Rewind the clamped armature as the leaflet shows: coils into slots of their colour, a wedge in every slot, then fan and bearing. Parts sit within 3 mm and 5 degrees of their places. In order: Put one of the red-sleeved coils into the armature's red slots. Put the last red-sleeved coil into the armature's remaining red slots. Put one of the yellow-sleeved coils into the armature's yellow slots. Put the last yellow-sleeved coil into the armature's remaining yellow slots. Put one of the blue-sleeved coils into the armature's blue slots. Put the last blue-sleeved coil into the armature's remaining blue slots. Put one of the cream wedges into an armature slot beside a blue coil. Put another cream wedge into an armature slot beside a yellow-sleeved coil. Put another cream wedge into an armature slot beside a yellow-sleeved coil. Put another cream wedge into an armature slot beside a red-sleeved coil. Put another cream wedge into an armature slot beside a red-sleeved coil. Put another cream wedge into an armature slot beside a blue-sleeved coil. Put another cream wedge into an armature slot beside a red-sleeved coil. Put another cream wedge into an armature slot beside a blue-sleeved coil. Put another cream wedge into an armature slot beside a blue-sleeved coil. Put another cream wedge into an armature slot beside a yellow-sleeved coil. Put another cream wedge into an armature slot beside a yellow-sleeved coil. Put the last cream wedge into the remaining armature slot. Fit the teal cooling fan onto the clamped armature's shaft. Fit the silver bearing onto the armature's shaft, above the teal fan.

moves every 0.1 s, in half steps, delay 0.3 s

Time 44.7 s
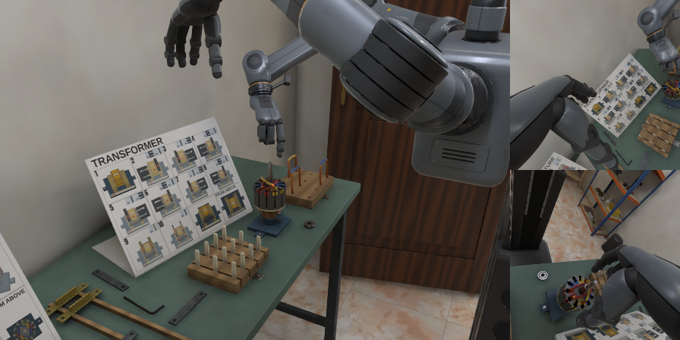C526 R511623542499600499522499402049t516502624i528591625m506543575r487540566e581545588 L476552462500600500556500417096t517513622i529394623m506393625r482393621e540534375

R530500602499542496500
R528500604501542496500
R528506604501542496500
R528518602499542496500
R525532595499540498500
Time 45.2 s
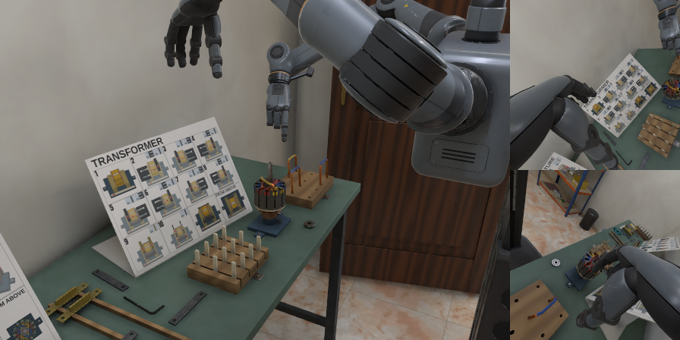C526 R520623571502600499480499402049t516501624i528591625m506543575r487540567e600542598 L476552462500600500556500417096t517513622i529394623m506393625r482393621e540535375

R520560571501530497500
R514588546501518497500
R507600521500508500500e480546502
R500598506e472546498
R499584498502500499500
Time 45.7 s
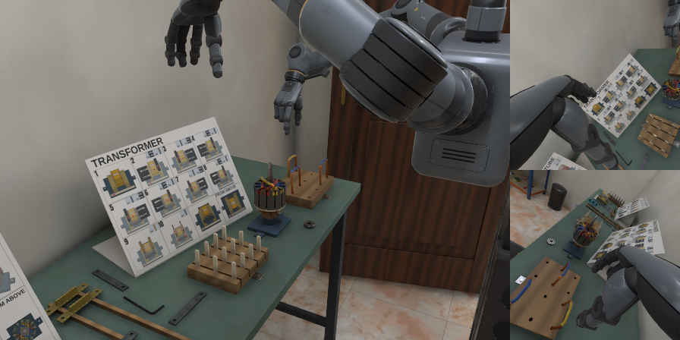C526 R527631597505600497446500416049t516501624i528591625m506543575r487540567e611547601 L476552462500600500556500417096t517513622i529394623m506393625r482393621e540534375

R499566498
R499542498
R499524498
R500510500
R500504500
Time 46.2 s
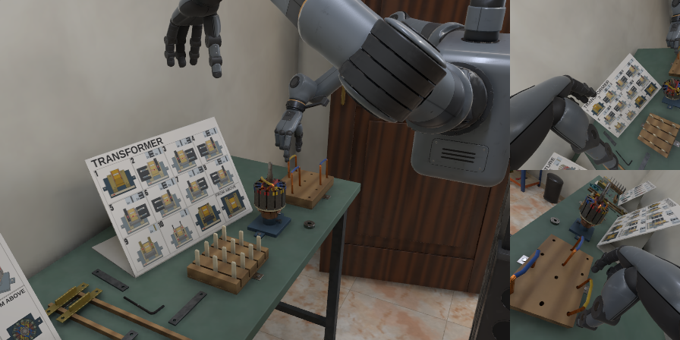C526 R527655600506600496443500418049t516501624i528591625m506543575r487540567e604559601 L476552462500600500556500417096t517513622i529394623m506393625r482393621e540534375

hold
hold
R499496498t501501500i500498500
Rt500507500i499493500
Rt500511500i499489500
Rt500499500i500499500
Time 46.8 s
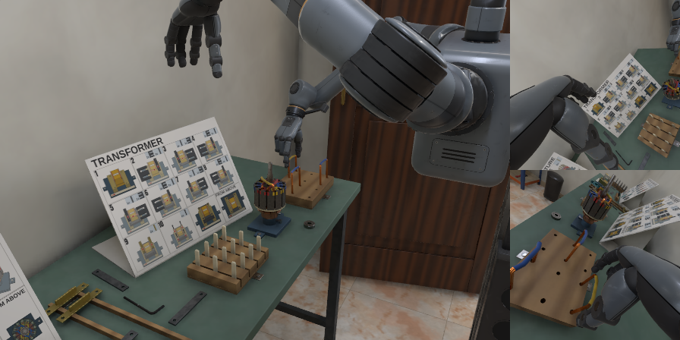C526 R527659600505600496443500418049t516501624i528591625m506543575r487540567e604561601 L476552462500600500556500417096t517513622i529394623m506393625r482393621e540534375

Rt501503500i500497500m500500499r500500499
Rt501505500i500495500m500500497r500500497
hold
Rt500506500i500494500m500500497r500500497
Rt500504500i500496500
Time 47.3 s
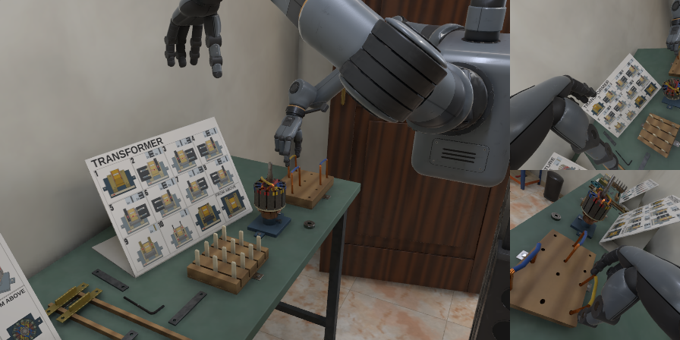C526 R527658600505600496443500418040t517507624i527585625m506543574r487540566e604561601 L476552462500600500556500417096t517513622i529394623m506393625r482393621e540534375

Rt500501500i500499500m500500501r500500501
Rt500499500i500501500
R500498500t500498500i500502500
Rt500498500i500502500
Rt500497500i500503500
R500500500t500497500i500505500m500500501r500500501
Rt500497500m500500502r500500502
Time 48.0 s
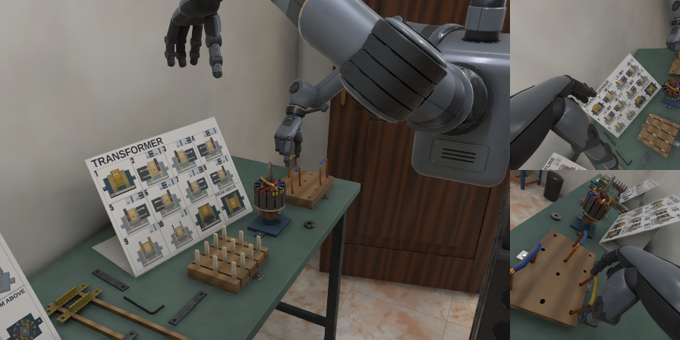C526 R527658600505600496443500418041t516507624i527585625m506543572r487540564e604561601 L476552462500600500556500417096t517513622i529394623m506393625r482393621e540534375

hold
Rt500498500
hold
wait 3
R496502501496500495500t501504500i500496500
R493502504495500491500t500509500i499491500
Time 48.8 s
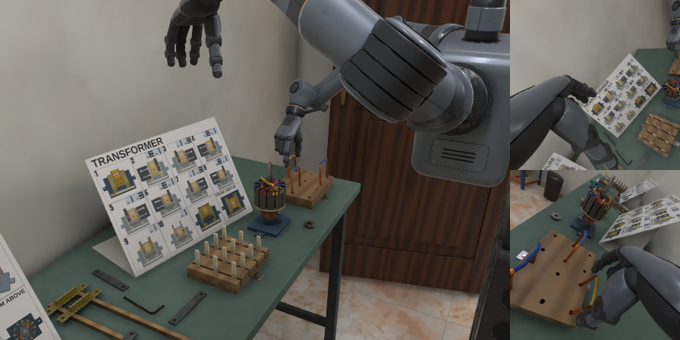C526 R527658600505600496443500418048t516502624i528590625m506543574r487540566e604561601 L476552462500600500556500417096t517513622i529394623m506393625r482393621e540534375

R492502502496500493500t500510500i499490500
R496500501t500501500i500499500
Rt500504500i500497500m500500497r500500498
Rr500500497
Rt501505500i500495500m500500497r500500497
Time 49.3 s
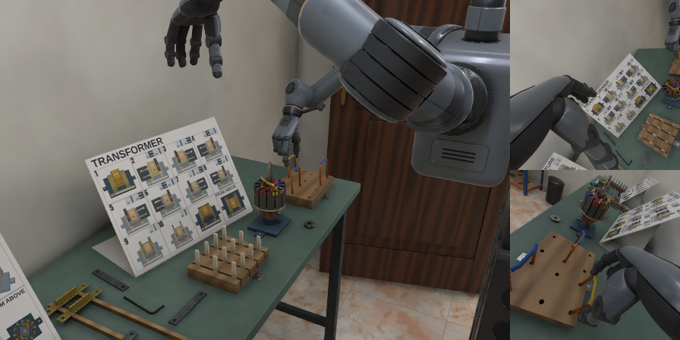C526 R526659600510599493443500418040t517507624i527584625m506543574r487540566e600563600 L476552462500600500556500417096t517513622i529394623m506393625r482393621e540534375

Rt501505500i500495500m500500497r500500497
Rm500500497r500500497
Rt500506500i500495500m500500497r500500497
R500498500m500500497
R498488501m500500497r500501498
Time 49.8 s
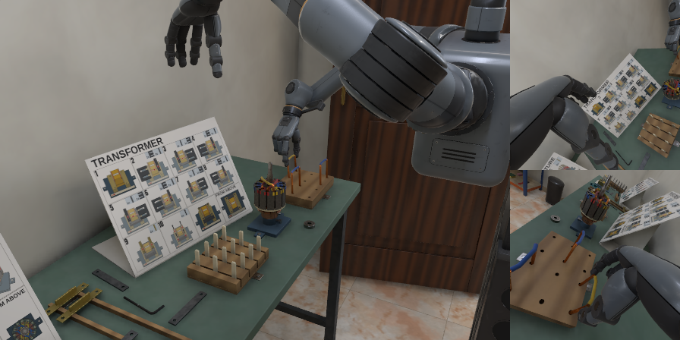C526 R526658600510599493443500418039t517508624i527584625m506544569r487540562e600563600 L476552462500600500556500417096t517513622i529394623m506393625r482393621e540534375

R496474501
R494448502
R494424502i500494500m500501499r500501499
R490402503
R489388504500498500500
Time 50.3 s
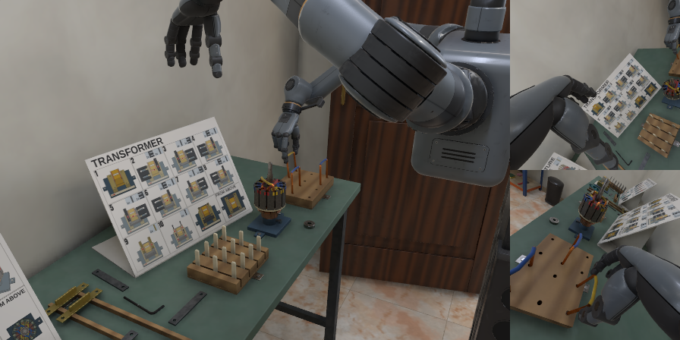C526 R526654600510599494443500418039t516508624i527584625m506544566r487541559e601561600 L476552462500600500556500417096t517513622i529394623m506393625r482393621e540534375

R487386498500488500500
R486390490500474500500e488454489
R487406477500454500500e465462482
R487424466500438500500e451478477
R489446459499430498500
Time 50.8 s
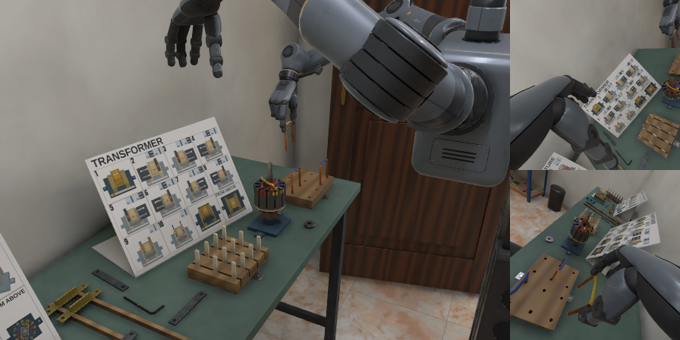C526 R523626601509599495449500414040t516508624i527584625m506545565r487542558e604548600 L476552462500600500556500417096t517513622i529394623m506393625r482393621e540534375

R491462457500426500500
R490474455500424500500
R492484454500426500500
R494490454500424500500
R496494453500424500500
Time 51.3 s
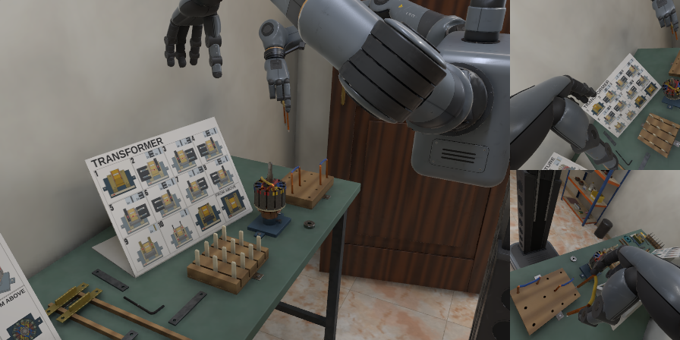C526 R520609591509600501507501400040t516508624i527584625m506545565r487542558e593542595 L476552462500600500556500417096t517513622i529394623m506393625r482393621e540535375

R496496453498424501500
R496498453498424501500e462482464
R496500455498426501500
R496498455498426501500
R496500455500426500500
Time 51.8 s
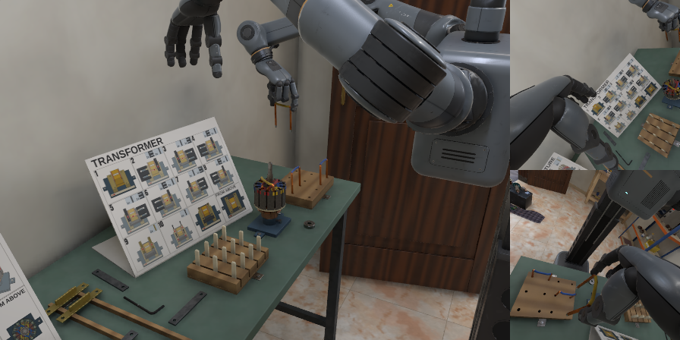C526 R518607579504600506571501430040t516508624i527584625m506545565r487542558e580541586 L476552462500600500556500417096t517513622i529394623m506393625r482393621e540535375

R495498458500428500500
R495498456497426499500
R496500455497426499500
R496500455498426501500e491470471
R496498455497426499500e493468471
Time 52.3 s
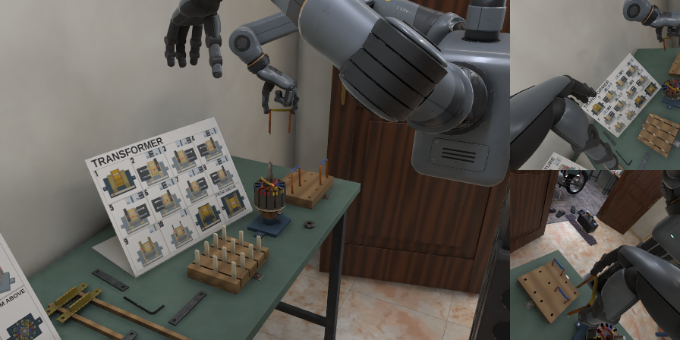C526 R517607567499600506600501494040t516508624i527584625m506545565r487542558e573535578 L476552462500600500556500417096t517513622i529394623m506393625r482393621e540534375

R495498458499426498500
R495498458499426498500
R495500458497426499500
R495498456497426499500
R497498457499426498500
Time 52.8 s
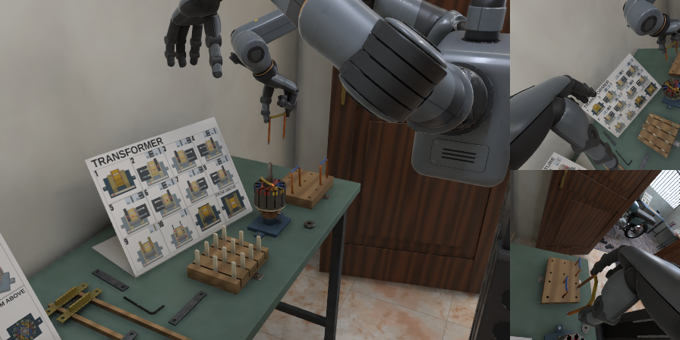C526 R515607555498600503579500561040t516508624i527584625m506545565r487542558e570528570 L476552462500600500556500417096t517513622i529394623m506393625r482393621e540534375

R497500457499428498500
R495504456499428498500e510476491
R495510456499426498500
R495520458500428500500
R496534459500432500500
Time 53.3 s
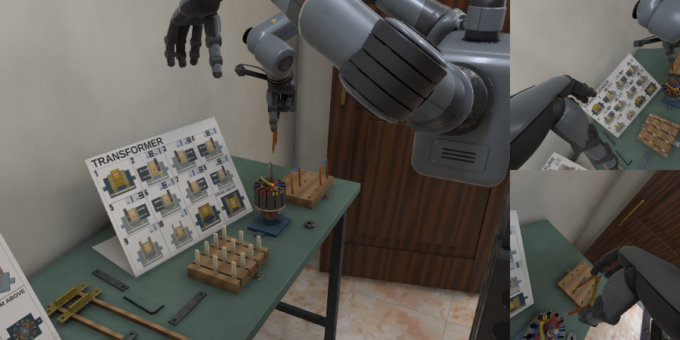C526 R514608542499600500519501598040t516508624i527584625m506545565r487542558e572522567 L476552462500600500556500417096t517513622i529394623m506393625r482393621e540534375

R497554471499448498500
R498568482499468498500
R500556492500486500500
R499536498
R500516500
